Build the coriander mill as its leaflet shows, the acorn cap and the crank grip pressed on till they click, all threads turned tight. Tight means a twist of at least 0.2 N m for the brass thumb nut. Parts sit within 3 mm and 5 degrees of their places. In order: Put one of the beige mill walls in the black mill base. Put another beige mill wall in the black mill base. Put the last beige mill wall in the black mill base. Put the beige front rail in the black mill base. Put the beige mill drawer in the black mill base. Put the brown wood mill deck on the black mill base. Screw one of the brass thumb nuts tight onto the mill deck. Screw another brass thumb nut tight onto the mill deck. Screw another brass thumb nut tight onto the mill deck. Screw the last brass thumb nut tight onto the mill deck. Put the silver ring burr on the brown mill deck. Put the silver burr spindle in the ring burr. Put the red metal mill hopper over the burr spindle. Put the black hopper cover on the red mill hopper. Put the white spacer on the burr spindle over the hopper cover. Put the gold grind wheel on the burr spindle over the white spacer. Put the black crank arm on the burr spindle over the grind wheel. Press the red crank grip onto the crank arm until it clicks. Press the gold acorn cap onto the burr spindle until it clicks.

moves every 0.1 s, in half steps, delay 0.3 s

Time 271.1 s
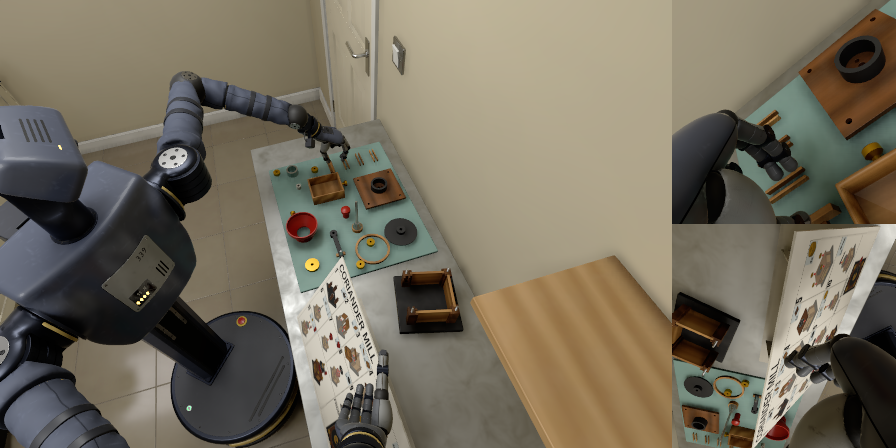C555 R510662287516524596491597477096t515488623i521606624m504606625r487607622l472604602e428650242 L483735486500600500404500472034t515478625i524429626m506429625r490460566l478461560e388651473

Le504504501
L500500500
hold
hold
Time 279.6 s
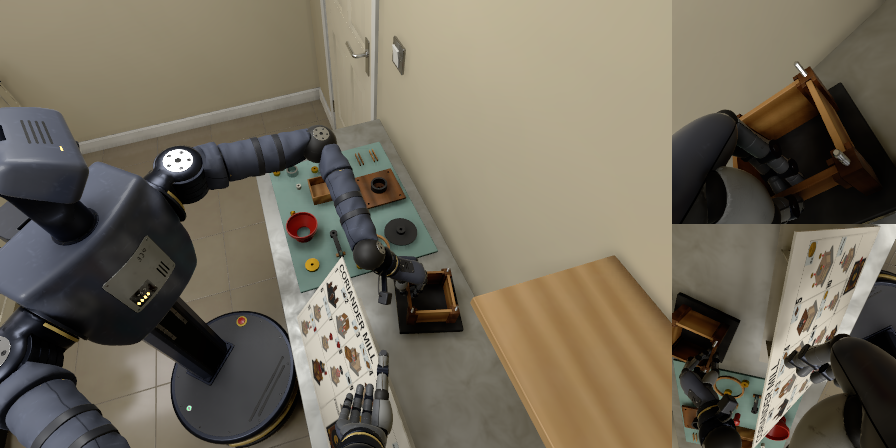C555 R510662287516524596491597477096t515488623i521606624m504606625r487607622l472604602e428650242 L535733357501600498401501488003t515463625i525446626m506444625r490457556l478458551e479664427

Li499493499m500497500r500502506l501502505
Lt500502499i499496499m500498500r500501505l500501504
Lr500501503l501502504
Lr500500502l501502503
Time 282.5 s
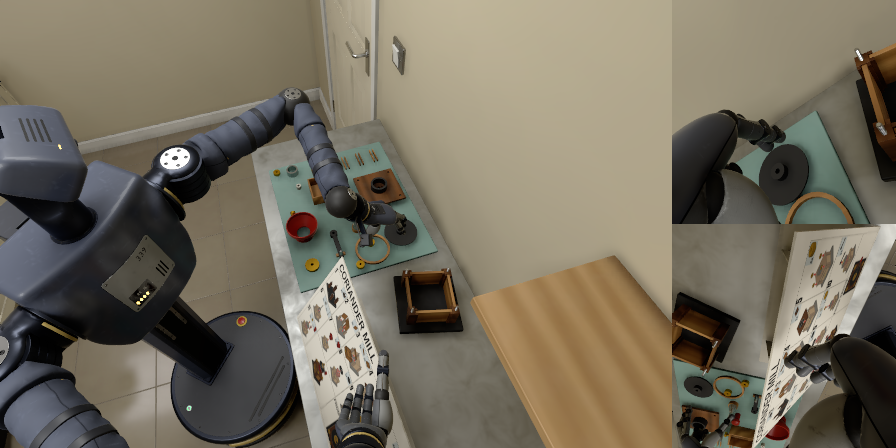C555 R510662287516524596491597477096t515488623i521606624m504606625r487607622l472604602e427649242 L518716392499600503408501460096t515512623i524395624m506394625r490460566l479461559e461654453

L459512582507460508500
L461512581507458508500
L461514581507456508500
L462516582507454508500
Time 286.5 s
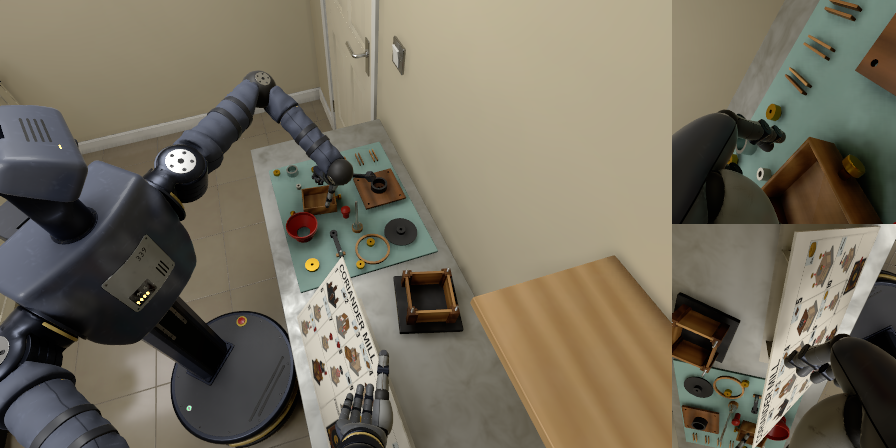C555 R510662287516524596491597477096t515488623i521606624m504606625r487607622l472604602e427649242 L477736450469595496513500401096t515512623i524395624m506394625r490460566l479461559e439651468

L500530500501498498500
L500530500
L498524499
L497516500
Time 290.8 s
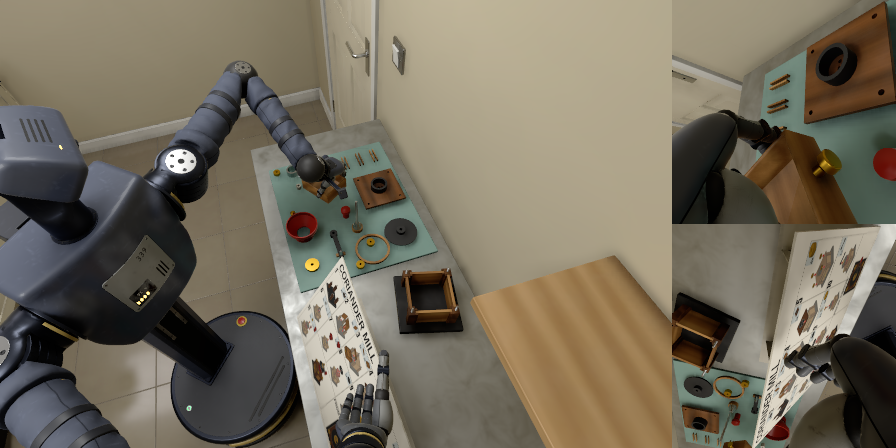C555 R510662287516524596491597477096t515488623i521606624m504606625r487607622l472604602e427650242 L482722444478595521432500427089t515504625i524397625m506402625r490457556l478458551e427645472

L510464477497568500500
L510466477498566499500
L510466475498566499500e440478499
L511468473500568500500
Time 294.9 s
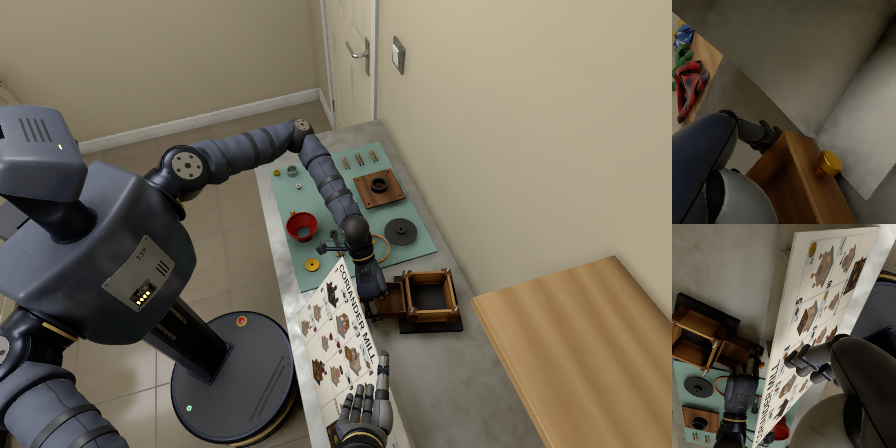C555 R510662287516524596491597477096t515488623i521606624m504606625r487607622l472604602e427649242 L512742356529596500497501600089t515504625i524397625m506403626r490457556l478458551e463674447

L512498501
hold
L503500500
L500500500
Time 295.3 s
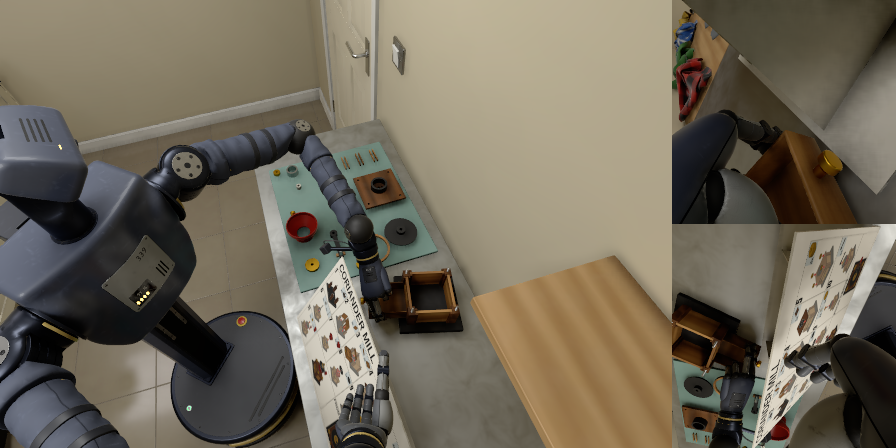C555 R510662287516524596491597477096t515488623i521606624m504606625r487607622l472604602e427649242 L515742356529596500497501600089t515504625i524397625m506403626r490457556l478458551e464674446

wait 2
L509500502
L522500501
L533498500
L537500501499500502500
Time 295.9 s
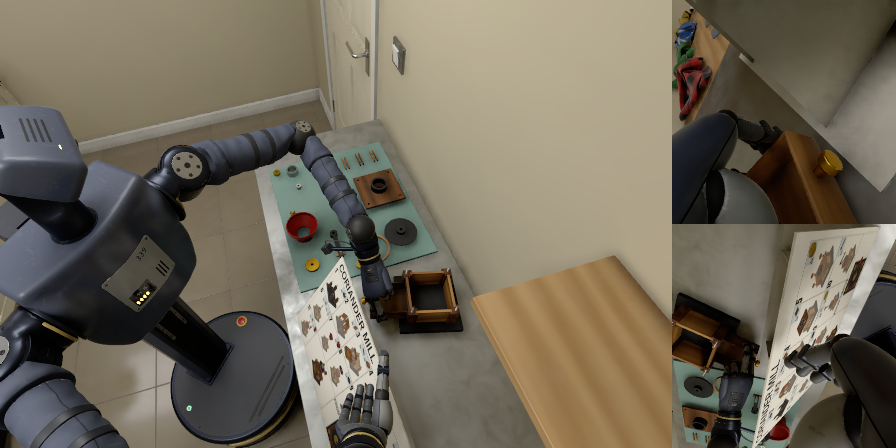C555 R510662287516524596491597477096t515488623i521606624m504606625r487607622l472604602e427649242 L516742356529596500497501600089t515504625i524397625m506403626r490457556l478458551e464674445

L533500500
L523498500500498500500
L513498500
hold
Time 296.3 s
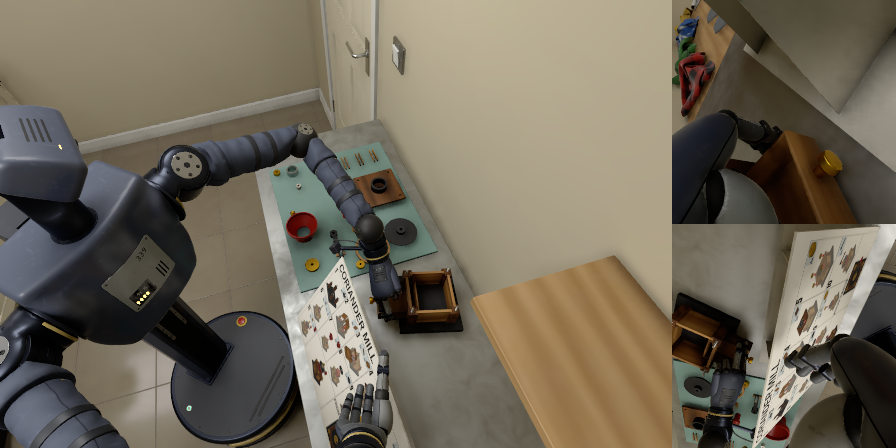C555 R510662287516524596491597477096t515488623i521606624m504606625r487607622l472604602e427649242 L522743356529596500497501600089t515504625i524397625m506403626r490457556l478458551e466675443

hold
Lt501474502i499511503m500515500
Lt500489501i500505501m500507500
Lt500501500i500499500m500499500
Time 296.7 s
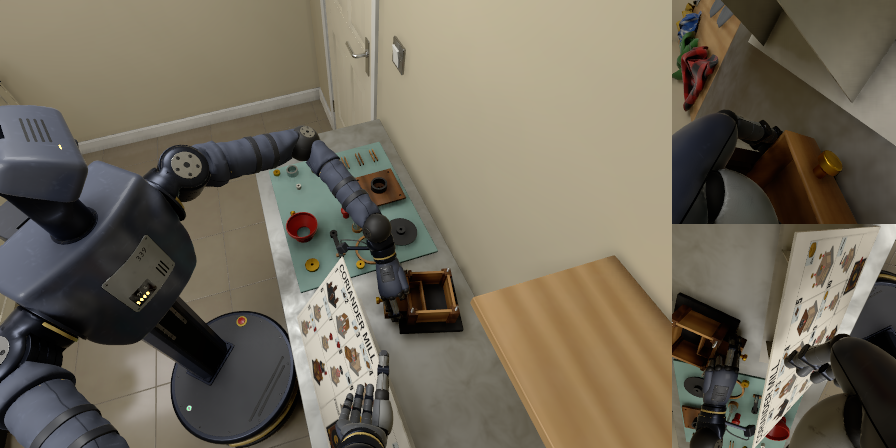C555 R510662287516524596491597477096t515488623i521606624m504606625r487607622l472604602e427649242 L525742356528596500496501600089t515504625i524397625m506403626r490457556l478458551e467676441

Lt500501500i500499500m500498500
Lt500501500m500496500
Lt500501500m500496500
Lm500497500
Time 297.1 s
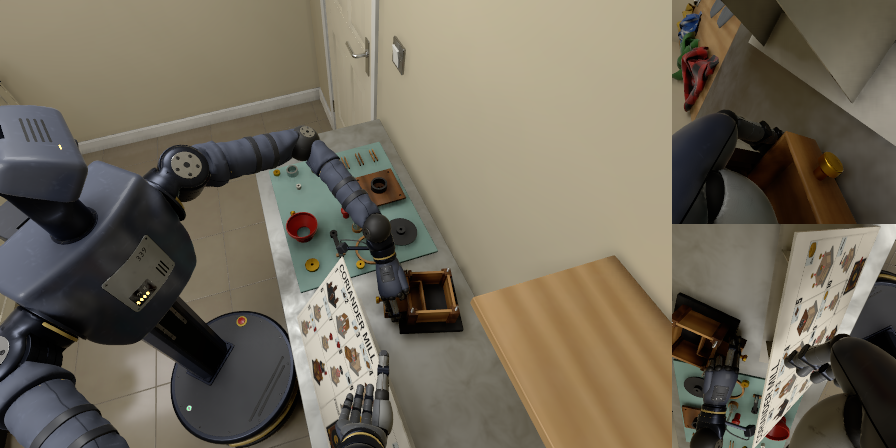C555 R510662287516524596491597477096t515488623i521606624m504606625r487607622l472604602e427649242 L525742356529596500496501600093t514508624i524396625m506402626r490457556l478458551e467676441

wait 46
L493498500
L484498501
L474500500500504500500
L466502499500506500500
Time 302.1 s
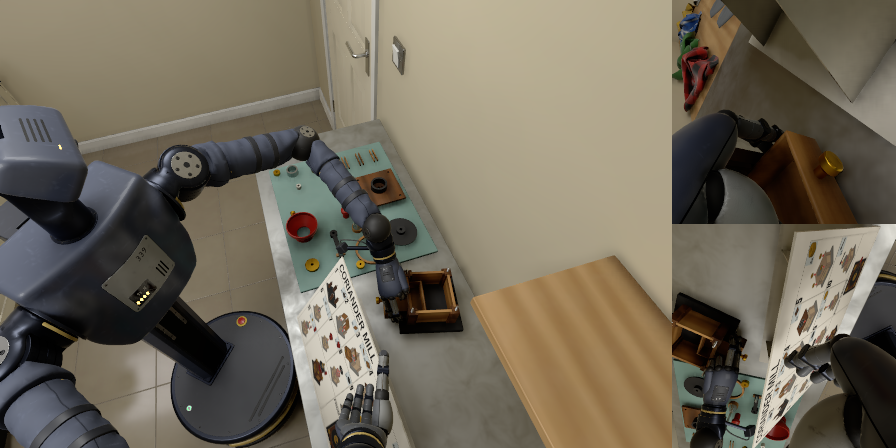C555 R510662287516524596491597477096t515488623i521606624m504606625r487607622l472604602e427649242 L525742356529596500496501600096t514510624i524395625m506398626r490457556l478458551e467676441

L460506499502508501500
L462508501502512501500
L467506500500512503500t500501500m500497500r500501501l500501501
L474504500500508503500t501502500i500499500r500501502
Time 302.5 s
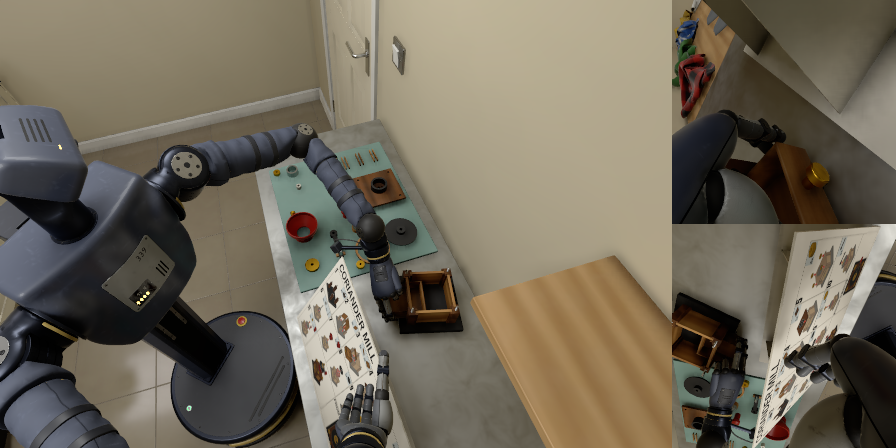C555 R510662287516524596491597477096t515488623i521606624m504606625r487607622l472604602e427649242 L520742356529596499498501600096t514509624i524395625m506398626r490457556l478458551e465675444

L484502501r500502506l500501504
L494502501500502500500t501502500m500498500r500501504
Lr500503505l501501506
Lt500501500m500499500r500501505
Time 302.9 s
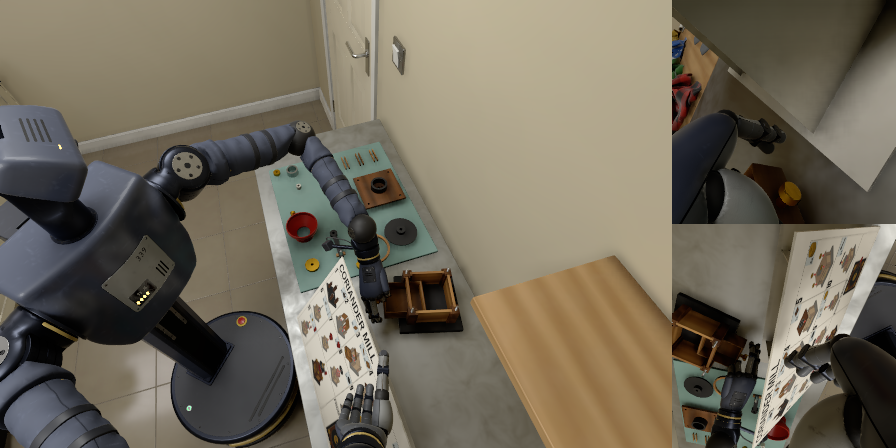C555 R510662287516524596491597477096t515488623i521606624m504606625r487607622l472604602e427649242 L513744356527596498506500600096t514510624i524395624m506395626r490458557l478459551e464675446

Lt500499500i500502500m500501499r500500505l501501505
L500500500501500496500t500491501i500510500m500510499
L498500499500500490500t500488501i500511500m500512499
L497500500499500489500t500485501i500509499m500512500
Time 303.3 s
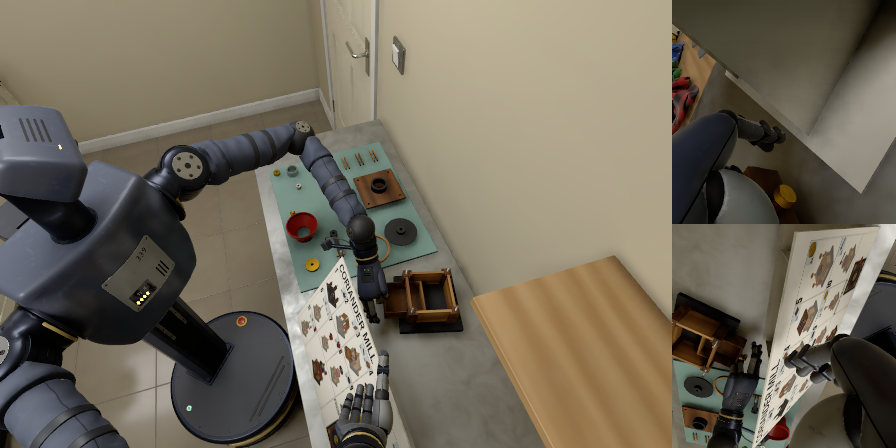C555 R510662287516524596491597477096t515488623i521606624m504606625r487607622l472604602e427649242 L512744356527596498507500600096t515512623i524395625m506394626r490461563l478460557e463675446

L497502500499498489500t499487500i500510499m500512500
L498502499500498487500t500488500i500506500m500512500e498492506
L498500499500500487500t500494500i500506500m500505500
L500500500500500487500t500496500i500505500m500505500
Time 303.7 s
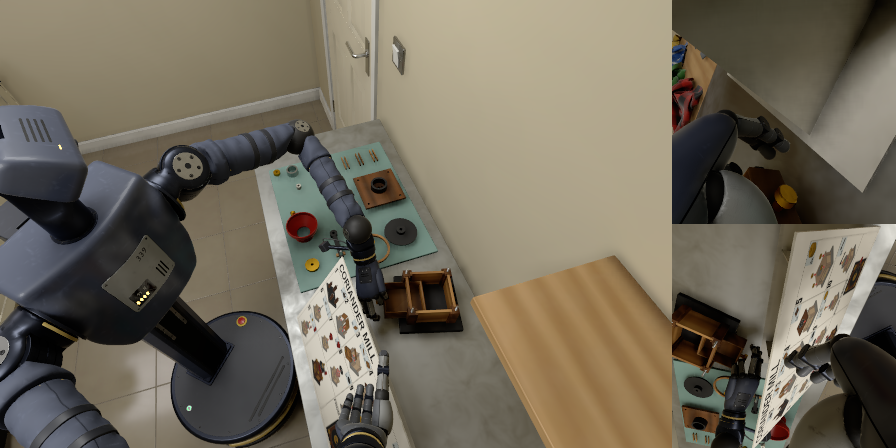C555 R510662287516524596491597477096t515488623i521606624m504606625r487607622l472604602e427649242 L512744356533594498507500600079t515500624i524407625m506405625r490460566l479461560e463675447

L497502500500500487500t500495500m500502500l500500499
L497500500500500487500t499500500i500501500m500501500
L497500500499500489500t500495500i500503500m500503500
L499502502499500489500t500501500i500500501m500501500
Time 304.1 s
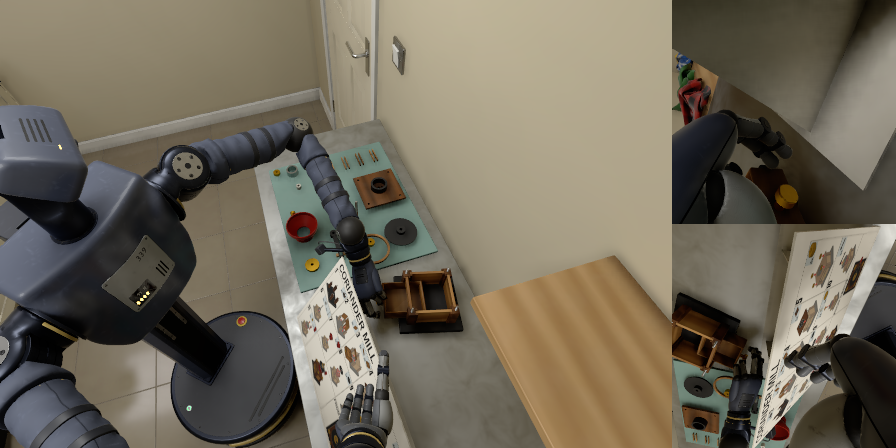C555 R510662287516524596491597477096t515488623i521606624m504606625r487607622l472604602e427649242 L512744356541591498506500600060t515490624i524415625m506415625r490460566l479461560e462674448

L500502500498498486500
L498502499498498486500i500499500
L498502499500500487500
L498500499500500487500t500501500
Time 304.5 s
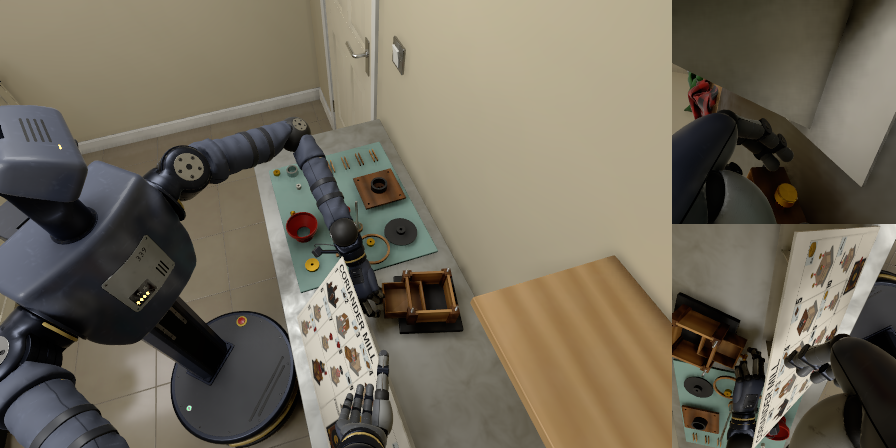C555 R510662287516524596491597477096t515488623i521606624m504606625r487607622l472604602e427649242 L512744356550587497506500600053t515486624i524418625m506418625r490460566l479461559e460675449

L498502499500500487500
L504502501499500492500
L514500501
L526500500
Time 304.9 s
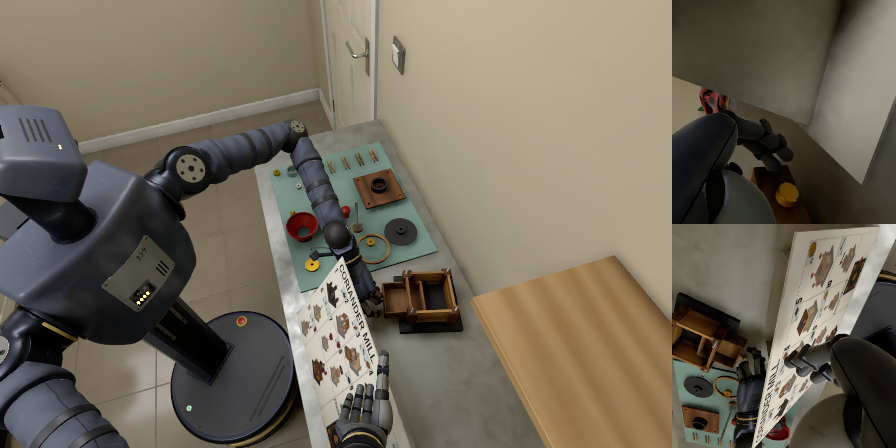C555 R510662287516524596491597477096t515488623i521606624m504606625r487607622l472604602e427649242 L512744356558581497505500600055t515488624i524418625m506418625r490460566l479461559e458677450

L536500500
L539498502
L536500502
L530500500
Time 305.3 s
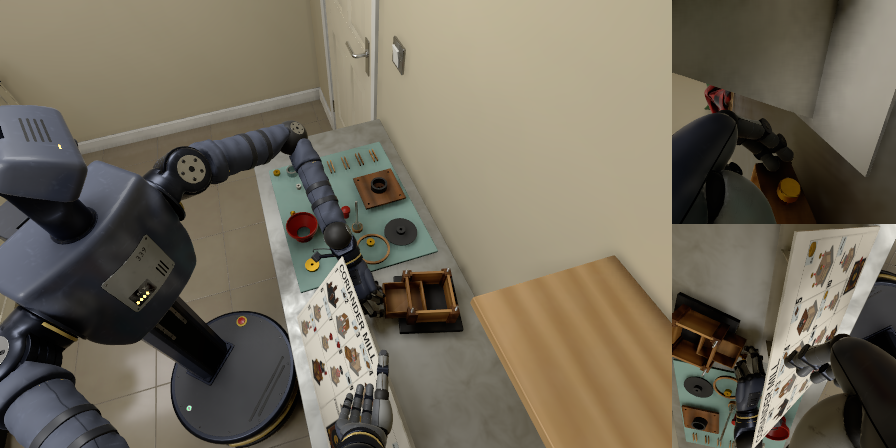C555 R510662287516524596491597477096t515488623i521606624m504606625r487607622l472604602e427649242 L515745356561579496505500600056t515488624i524418625m506418625r490460566l479461559e458678450

L521498499
L512498501
hold
hold
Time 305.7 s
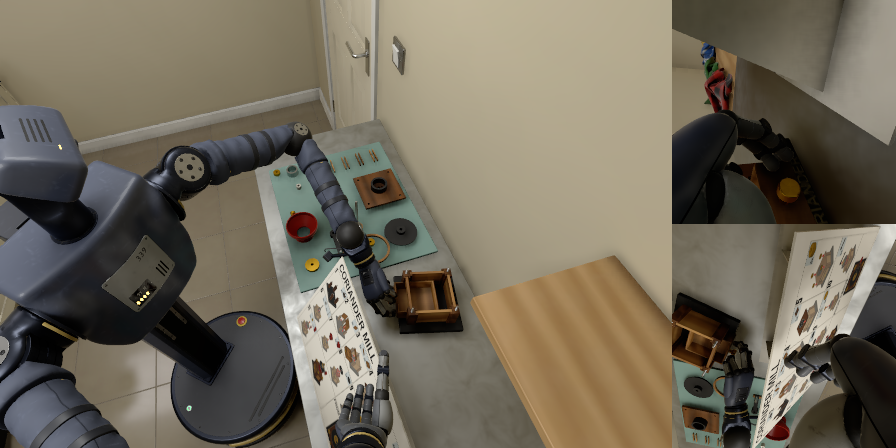C555 R510662287516524596491597477096t515488623i521606624m504606625r487607622l472604602e427649242 L523745357561579496505500600056t515488624i524418625m506418625r490460566l479461559e461677447

L500500500
hold
L503500500
L506500499
L510500500
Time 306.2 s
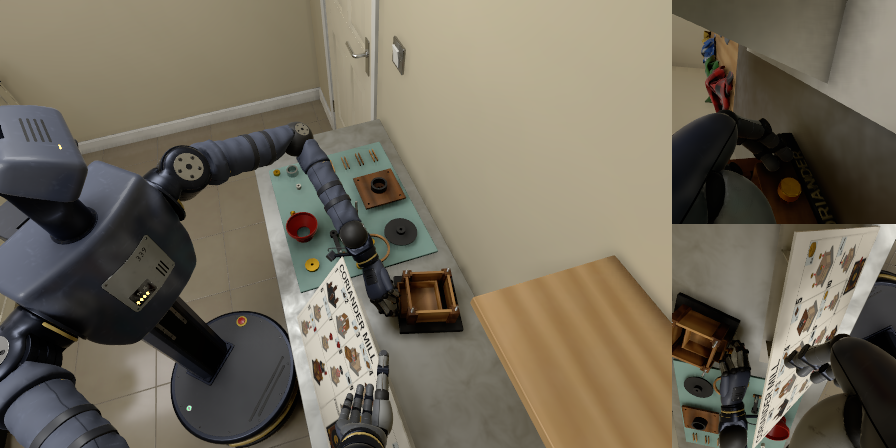C555 R510662287516524596491597477096t515488623i521606624m504606625r487607622l472604602e427649242 L525744357561579496505500600056t515488624i524418625m506418625r490460566l479461559e462677447

L513500500
L513500500
L510500500
L507500500
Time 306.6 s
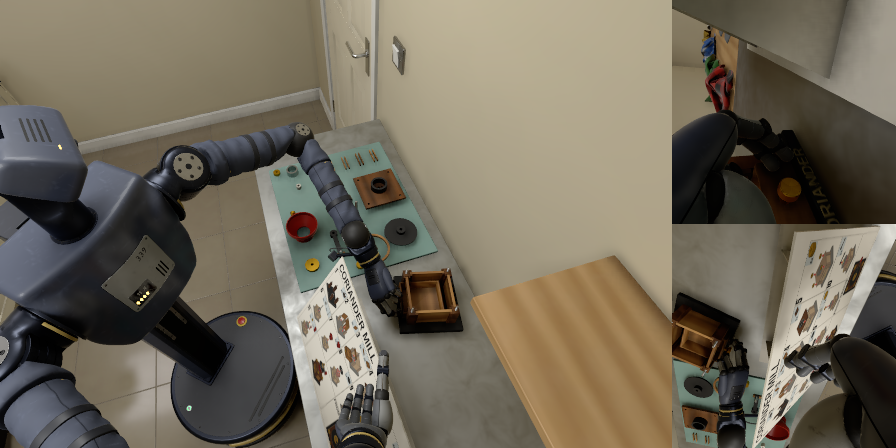C555 R510662287516524596491597477096t515488623i521606624m504606625r487607622l472604602e427649242 L527745357561579496505500600056t515488624i524418625m506418625r490460566l479461559e462677446

hold
hold
L484482501t500502500i500499500m500498500
L468466508t500510500i500490500m500490500
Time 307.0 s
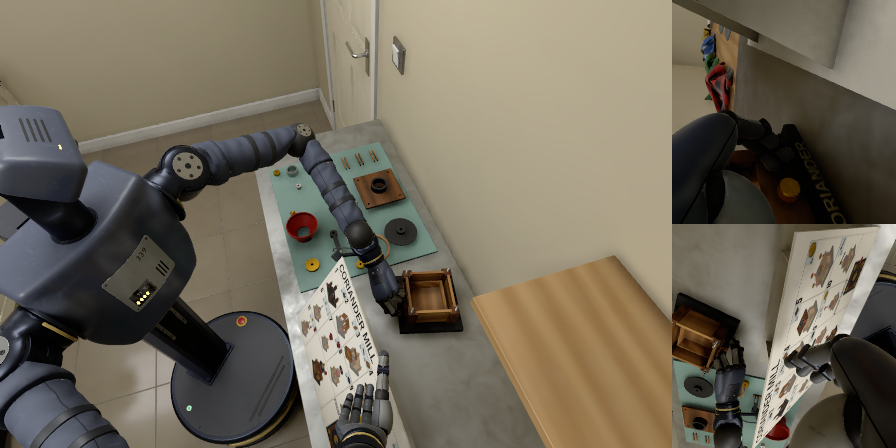C555 R510662287516524596491597477096t515488623i521606624m504606625r487607622l472604602e427649242 L529745357561579496505500600056t515488624i524418625m506418625r490460566l479461559e463676445

L466458547501496508500t500513500i500487500m500487500
L471460586502492517500
L483466611501488521500t500506500
L490474621499488524500
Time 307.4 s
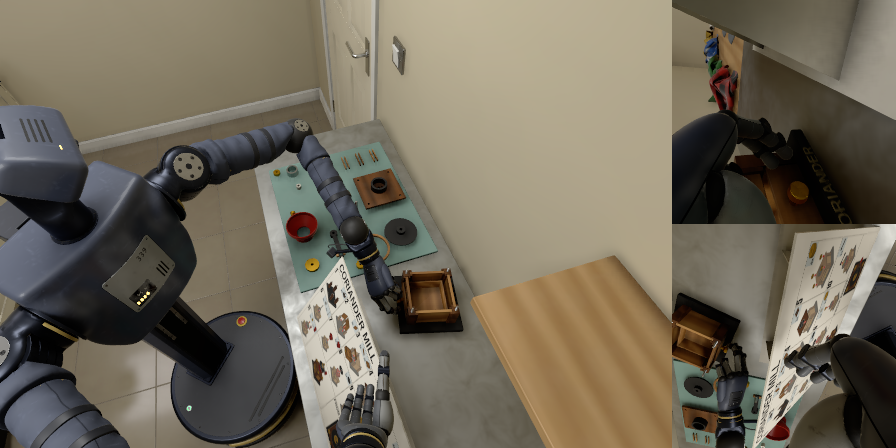C555 R510662287516524596491597477096t515488623i521606624m504606625r487607622l472604602e427649242 L524740358561580497505500600066t515493625i524412626m506412625r490460566l479461559e462675448

L496478626499488524500
L502480625497488523500
L502484625497488523500
L501486627499486524500
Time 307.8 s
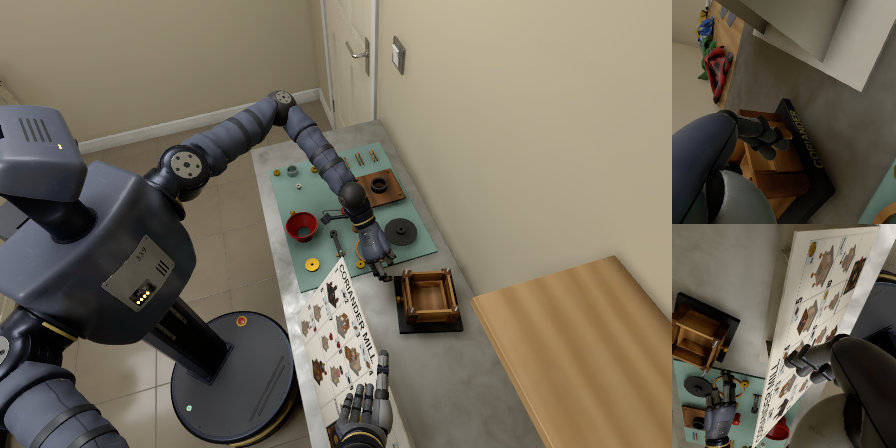C555 R510662287516524596491597477096t515488623i521606624m504606625r487607622l472604602e427650242 L520733383547588502497500600082t515502625i524405625m506405625r490460566l479461559e452661460

L503488626499486524500
L506492626497488523500
L505494628496488522500
L503498626496488522500
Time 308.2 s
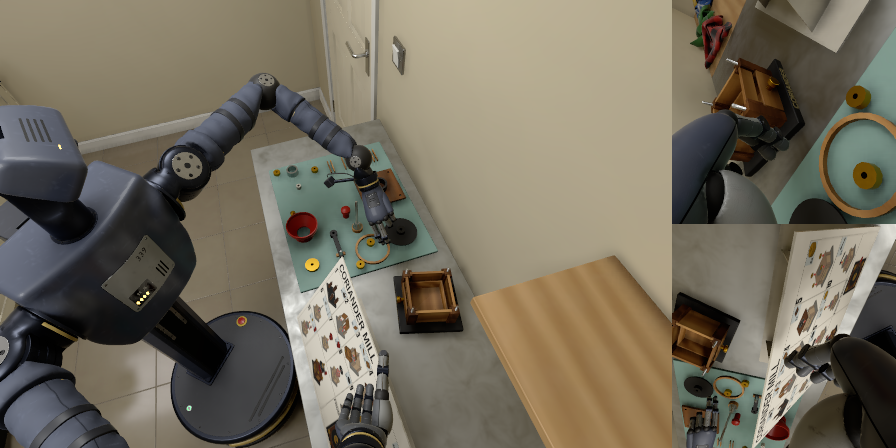C555 R510662287516524596491597477096t515488623i521606624m504606625r487607622l472604602e427650242 L520730411531595504487500599082t515502625i524405625m506405625r490460566l479461559e442651466

L503502626496488525500
L506508620496488525500l500500501
L506514603497488518500
L506520580497492513500
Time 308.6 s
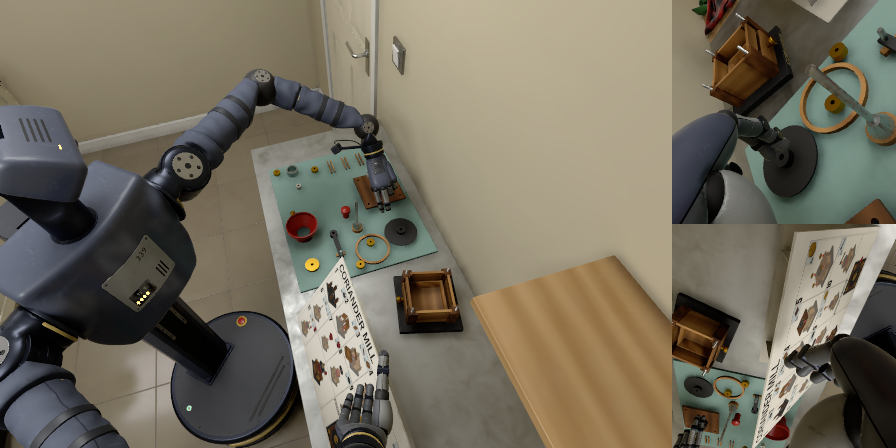C555 R510662287516524596491597477096t515488623i521606624m504606625r487607622l472604602e427650242 L520729439514599502478501598082t515502625i524405625m506405625r490460566l479461559e440649468

L503526548500496510500
L501526518
L499518504
hold
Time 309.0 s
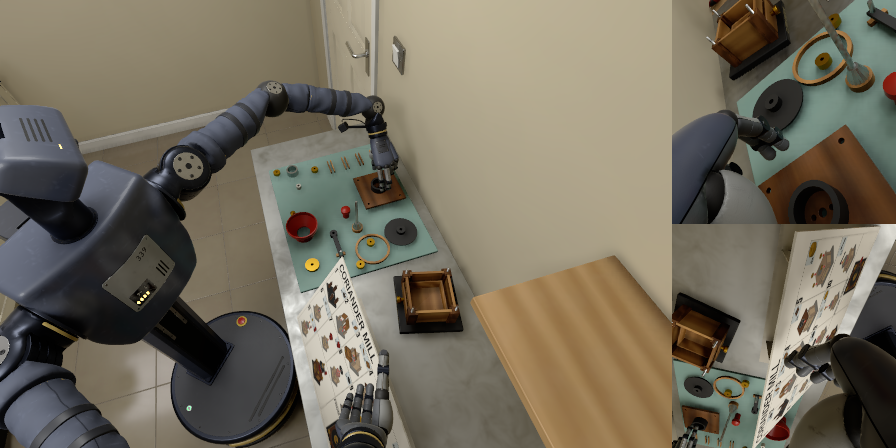C555 R510662287516524596491597477096t515488623i521606624m504606625r487607622l472604602e427649242 L521733460501600499471501596082t515502625i524405625m506405625r490460566l478461560e446656464

hold
hold
L501486498500494500500
L501476498500488500500
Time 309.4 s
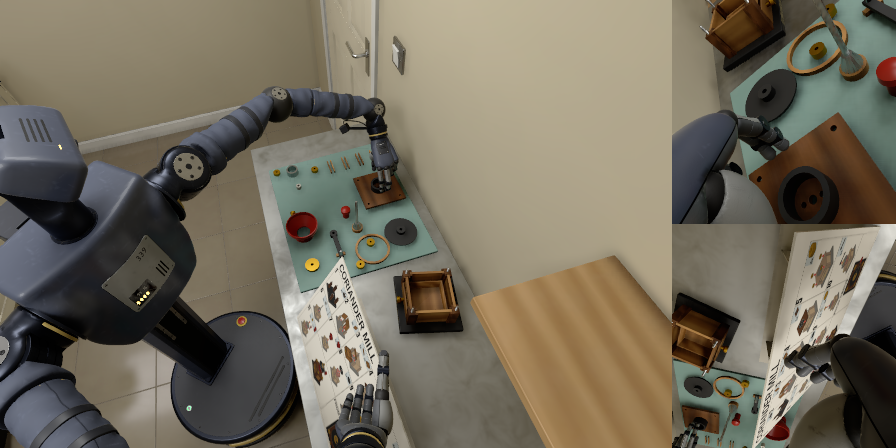C555 R510662287516524596491597477096t515488623i521606624m504606625r487607622l472604602e427649242 L521736461500600500471500596082t515502625i524405625m506405625r490460566l478461560e449659462

L500480500500472500500
L498492499500456500500
L497498500500448500500
L499500502500444500500
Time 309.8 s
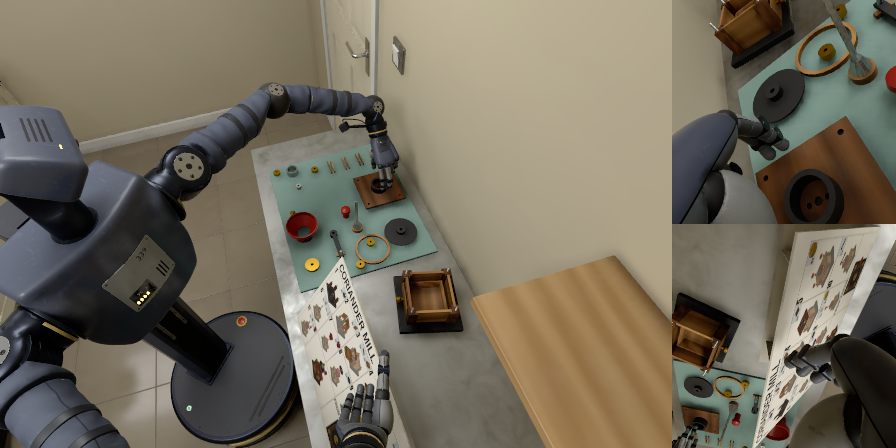C555 R510662287516524596491597477096t515488623i521606624m504606625r487607622l472604602e427649242 L521733461500600500464500593082t515502625i524405625m506405625r490460566l478461560e447657463

L500502500500440500500
L500502497500440497500e466470514
L498504499501442498500
L499502502500444500500
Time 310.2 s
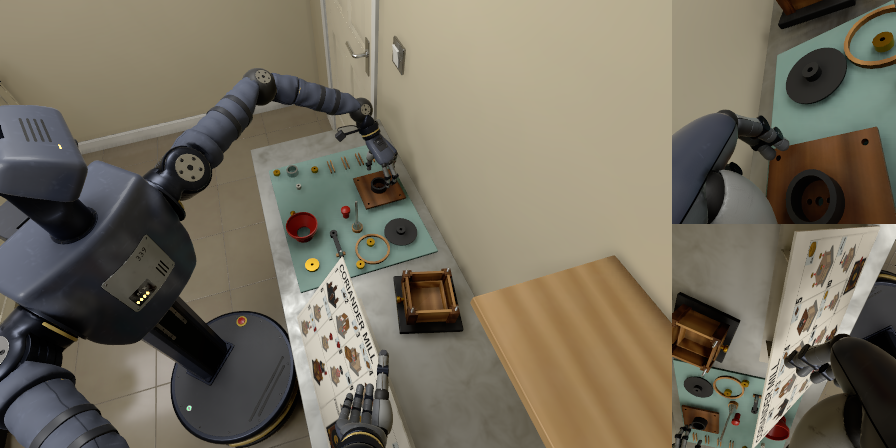C555 R510662287516524596491597477096t515488623i521606624m504606625r487607622l472604602e427649242 L521732461499600500430499571082t515502625i524405625m506405625r490460566l478461560e439649468

L499504502500454500500
L501504498498466499500
L501510498498480499500
L501514498500490500500
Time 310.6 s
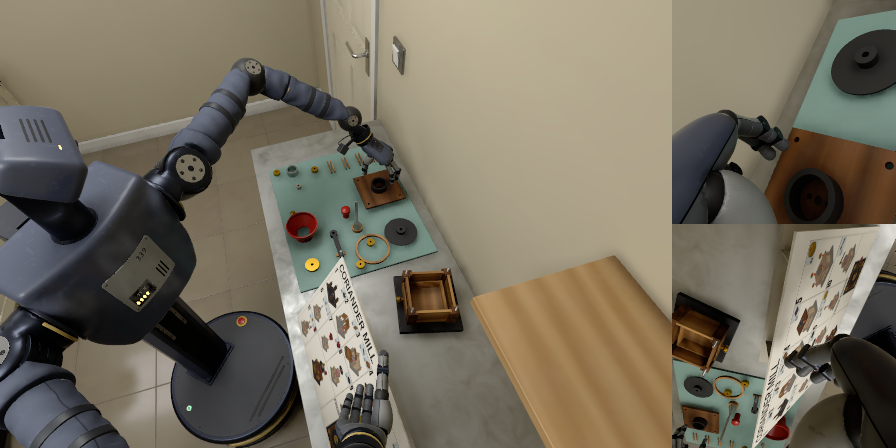C555 R510662287516524596491597477096t515488623i521606624m504606625r487607622l472604602e427650242 L521733461499600500407499536082t515502625i524405625m506405625r490460566l478461560e434642470

hold
L500502500500498500500
hold
hold
